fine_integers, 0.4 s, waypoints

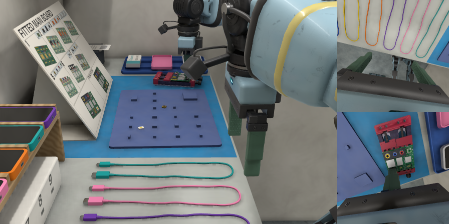R 432 -420 48, -1 0 -100, -22 -97 1, 0. L 404 226 142, 0 0 -100, 0 -100 0, 110. Base. Camera 537 722 426, -3 -91 -41, -100 4 0
43204,-42029,4836,31161,-3522,-181,0,40447,22583,14157,31406,-3,-1,11000,0,0,0

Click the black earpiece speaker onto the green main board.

43404,-42037,3836,31160,-3493,-152,23,40467,22642,14163,31405,-3,-2,11000,18,1,0
